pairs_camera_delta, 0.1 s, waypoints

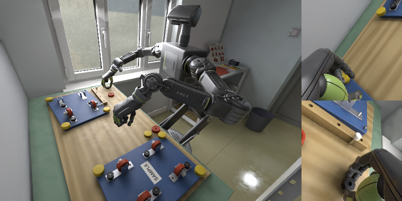R -369 -121 1178, -8 85 52, -86 20 -46, 22, tips 15 29 125, 23 66 125, 6 66 125, -10 40 67, -22 39 60. L -112 98 571, -8 85 52, 97 -5 23, 14, tips 15 -26 124, 15 -67 125, 6 -43 74, -9 -40 66, -21 -39 59. Base. Camera 565, 8 -85 -52

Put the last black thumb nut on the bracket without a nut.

R: position x=+0 y=+0 z=-1 rotation rx=-0.2 ry=+0.6 rz=+0.5 grip=-2 thumb thumb_x=+0 thumb_y=+3 thumb_z=-1 index index_x=+0 index_y=-3 index_z=+0 middle middle_x=+0 middle_y=-1 middle_z=+0 little little_x=+0 little_y=+0 little_z=+0 | L: position x=+0 y=+0 z=+0 rotation rx=-0.1 ry=-0.3 rz=-0.1 grip=+1 thumb thumb_x=-1 thumb_y=+0 thumb_z=+0 index index_x=-1 index_y=-1 index_z=+0 middle middle_x=+0 middle_y=+0 middle_z=+0 ring ring_x=+0 ring_y=+0 ring_z=+0 little little_x=+0 little_y=+0 little_z=+1 | base forward=+0 left=+0 turn_left=-0.1
